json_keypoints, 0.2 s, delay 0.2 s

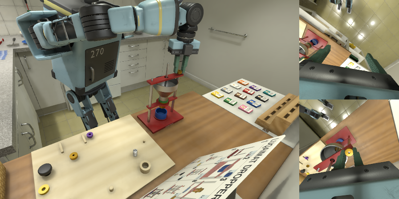R 560 -39 241, 0 0 -100, 72 69 0, 23. L 389 190 349, 0 0 -100, 0 100 0, 110. Base. Camera 730 -638 488, -37 74 -56, 87 49 6
{"right": {"points": [559.6, -39.9, 361.2, 544.1, -54.5, 241.2, 575.3, -24.5, 241.3]}, "left": {"points": [389.3, 190.2, 469.3, 389.3, 255.1, 349.2, 389.5, 125.1, 349.3]}, "base": [0.0, 0.0, 0.000]}

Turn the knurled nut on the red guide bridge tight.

{"right": {"points": [559.3, -39.6, 361.4, 542.9, -39.4, 241.3, 576.4, -39.4, 241.4]}, "left": {"points": [389.2, 190.2, 469.4, 389.2, 255.2, 349.4, 389.5, 125.2, 349.5]}}
